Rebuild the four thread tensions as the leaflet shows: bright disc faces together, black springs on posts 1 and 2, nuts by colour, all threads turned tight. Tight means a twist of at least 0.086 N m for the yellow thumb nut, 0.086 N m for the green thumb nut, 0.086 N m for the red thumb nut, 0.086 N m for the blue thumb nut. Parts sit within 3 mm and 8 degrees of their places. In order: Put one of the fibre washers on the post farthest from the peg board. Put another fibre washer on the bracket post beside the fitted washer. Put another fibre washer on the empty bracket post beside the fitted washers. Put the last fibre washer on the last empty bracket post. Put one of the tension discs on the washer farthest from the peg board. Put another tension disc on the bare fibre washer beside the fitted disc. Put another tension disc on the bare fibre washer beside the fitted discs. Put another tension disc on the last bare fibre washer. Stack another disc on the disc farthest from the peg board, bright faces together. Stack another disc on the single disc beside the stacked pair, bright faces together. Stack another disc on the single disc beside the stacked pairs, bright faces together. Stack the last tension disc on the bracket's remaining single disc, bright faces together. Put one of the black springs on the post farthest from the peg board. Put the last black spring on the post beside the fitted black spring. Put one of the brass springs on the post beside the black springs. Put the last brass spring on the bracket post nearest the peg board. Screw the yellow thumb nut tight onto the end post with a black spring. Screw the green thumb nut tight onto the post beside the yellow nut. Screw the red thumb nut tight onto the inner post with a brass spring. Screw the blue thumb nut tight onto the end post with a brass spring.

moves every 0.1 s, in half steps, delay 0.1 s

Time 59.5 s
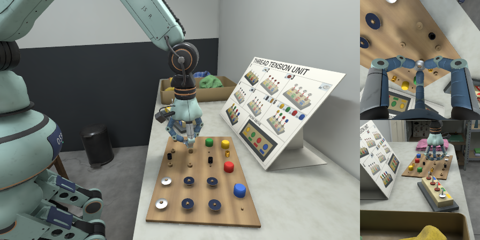C525 R502572366500600500483500598021t500480632i516509632m485509632e443444373

R487476619500510500500
R487478622502510501500
R488480620502510501500
R487482622502510501500
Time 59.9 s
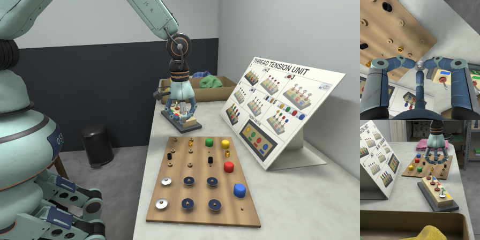C525 R499566393500600499490501600021t500480632i516509632m485509632e439440387

R487482622502510501500
R487486622502510501500
R487488622500510500500
R486494612500510500500
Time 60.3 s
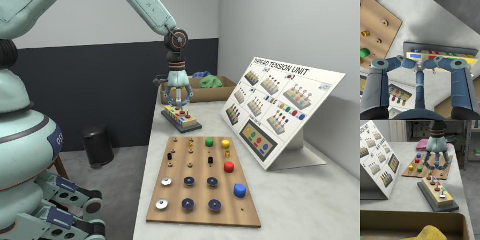C525 R496562420500600499498501600021t500480632i516509632m485509632e436440399

R490502595503510499500
R495508565503508499500
R498514534502506501500
R498516515
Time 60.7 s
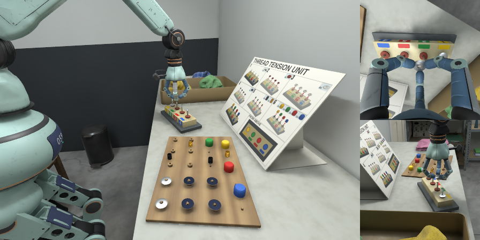C525 R493562440500600499505501600021t500480632i516509632m485509632e434444409

R500510504
hold
hold
hold
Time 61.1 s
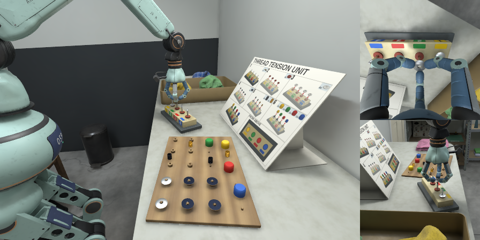C525 R493565442500600500507500600021t500480632i516509632m485509632e435446410

hold
hold
Ri497497498m503498498
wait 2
R498502499
